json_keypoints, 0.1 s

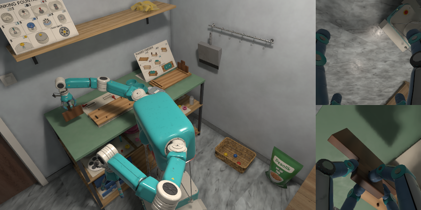R 530 -552 179, 1 0 -100, -95 -30 0, 43, tips 0 -28 122, 9 0 115, 0 29 123, -10 0 116. L 367 267 251, 0 0 -100, 0 -100 0, 126, tips 0 73 123, 73 0 123, 0 -73 123, -73 0 123. Base. Camera 347 872 1167, -26 -73 -64, -92 40 -7
{"right": {"points": [529.2, -551.5, 298.9, 559.9, -542.3, 179.0, 499.8, -561.3, 178.7], "thumb": [0.0, -27.6, 122.2], "index": [9.1, 0.0, 115.2], "middle": [0.0, 28.9, 122.6], "ring": [-10.4, 0.0, 116.1]}, "left": {"points": [366.6, 266.8, 371.0, 366.6, 193.8, 251.0, 366.5, 339.9, 251.0], "thumb": [0.0, 72.7, 123.1], "index": [72.8, 0.0, 123.1], "middle": [0.0, -72.8, 123.1], "ring": [-72.8, 0.0, 123.1]}, "base": [0.0, 0.0, 0.000]}

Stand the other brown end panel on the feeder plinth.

{"right": {"points": [518.1, -532.9, 339.3, 541.6, -525.8, 219.4, 495.4, -540.4, 219.3], "thumb": [0.0, 3.2, 105.4], "index": [-7.7, 0.0, 103.5], "middle": [0.0, -13.0, 95.6], "ring": [7.6, 0.0, 104.9]}, "left": {"points": [366.3, 266.9, 371.1, 366.4, 193.8, 251.1, 366.3, 339.9, 251.1]}, "base": [0.2, 0.0, 0.000]}
